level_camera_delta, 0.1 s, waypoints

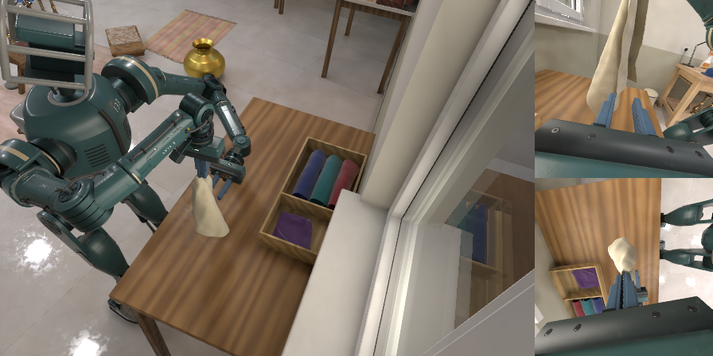R -122 741 647, 0 100 0, -96 0 28, 2. L -109 945 736, -38 14 -92, -93 0 38, 30. Base. Camera 1102, 5 76 65, 100 -6 0

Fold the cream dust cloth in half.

R503500500500485500501 L499500499500499500500 B499500500
